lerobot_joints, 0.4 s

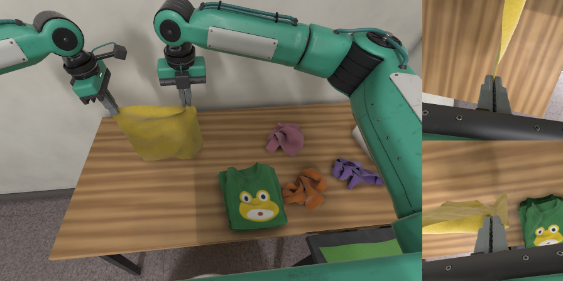R joints 95 15 -84 90 90 -97 75, 593 19 1077, 8 -1 -100, 0 -100 1, 2. L joints 104 48 -99 103 102 -81 -35, 595 221 1062, 6 -15 -99, -100 -4 -5, 2. Torso joints 641. Base. Head -6 49. Camera 134 -6 1429, 65 -7 -75, -10 -100 0
{"right_j1.pos": 95.0, "right_j2.pos": 14.6, "right_j3.pos": -83.7, "right_j4.pos": 89.7, "right_j5.pos": 89.9, "right_j6.pos": -96.7, "right_j7.pos": 74.9, "right_grip.pos": 2, "left_j1.pos": 104.2, "left_j2.pos": 48.5, "left_j3.pos": -98.7, "left_j4.pos": 102.7, "left_j5.pos": 101.8, "left_j6.pos": -81.0, "left_j7.pos": -34.7, "left_grip.pos": 2, "t1.pos": 641.0, "forward.pos": 0.0, "left.pos": 0.0, "turn_left.pos": 0.0, "pan.pos": -5.6, "tilt.pos": 48.6}

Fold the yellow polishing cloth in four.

{"right_j1.pos": 94.8, "right_j2.pos": 14.3, "right_j3.pos": -83.9, "right_j4.pos": 89.5, "right_j5.pos": 89.7, "right_j6.pos": -96.5, "right_j7.pos": 75.0, "right_grip.pos": 0, "left_j1.pos": 107.0, "left_j2.pos": 45.6, "left_j3.pos": -100.1, "left_j4.pos": 103.3, "left_j5.pos": 98.0, "left_j6.pos": -86.2, "left_j7.pos": -33.2, "left_grip.pos": 2, "t1.pos": 640.9, "forward.pos": 0.0, "left.pos": 0.0, "turn_left.pos": 0.0, "pan.pos": -5.7, "tilt.pos": 48.6}
